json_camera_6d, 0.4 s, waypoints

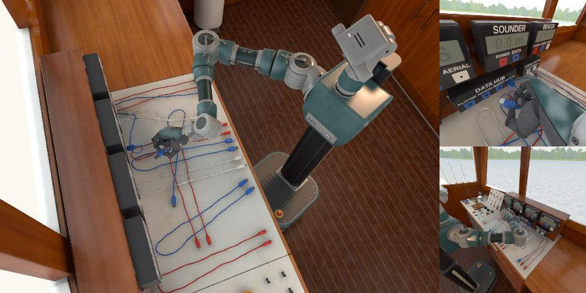R -206 24 1129, -41 73 54, -79 -58 19, 4, tips 17 33 106, 19 59 108, 7 45 63, -10 42 57, -22 42 51. Base. Camera 1985, 8 -46 -89
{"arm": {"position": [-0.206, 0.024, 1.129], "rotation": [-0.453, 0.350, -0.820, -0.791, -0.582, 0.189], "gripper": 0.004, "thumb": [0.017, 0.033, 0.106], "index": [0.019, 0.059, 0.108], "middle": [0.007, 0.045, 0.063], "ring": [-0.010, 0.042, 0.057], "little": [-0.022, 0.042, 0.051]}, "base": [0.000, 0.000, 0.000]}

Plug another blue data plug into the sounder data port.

{"arm": {"position": [-0.266, -0.059, 1.123], "rotation": [-0.738, 0.052, -0.673, -0.403, -0.834, 0.377], "gripper": 0.000, "thumb": [0.018, 0.043, 0.101], "index": [0.020, 0.049, 0.102], "middle": [0.007, 0.045, 0.063], "ring": [-0.010, 0.043, 0.056], "little": [-0.021, 0.042, 0.051]}, "base": [0.000, 0.000, 0.000]}
